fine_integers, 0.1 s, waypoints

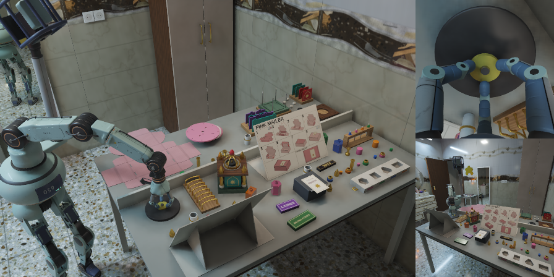R 626 229 36, -1 0 -100, 27 96 -1, 36, tips 0 -25 145, 24 14 146, -23 13 145. Base. Camera 1569 -687 1271, -48 67 -56, 83 56 -4
62561,22857,3567,-4244,-30992,103,3619,0,-2453,14518,2352,1400,14552,-2293,1303,14517,0,0,0

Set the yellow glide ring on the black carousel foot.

62558,22857,3330,-4243,-30996,102,2138,0,-715,13756,51,1,13325,-203,65,13335,-7,12,0
